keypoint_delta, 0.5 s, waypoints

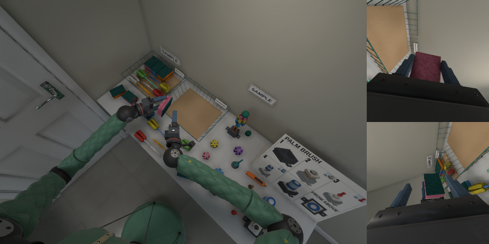R -62 766 357, 0 24 97, -2 97 -24, 88. L -132 795 479, 83 26 49, 24 -97 9, 66. Base. Camera 1040, -3 91 41, 100 3 0

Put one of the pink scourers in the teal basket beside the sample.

R503512506504493498477492505 L543504511509501475527482459
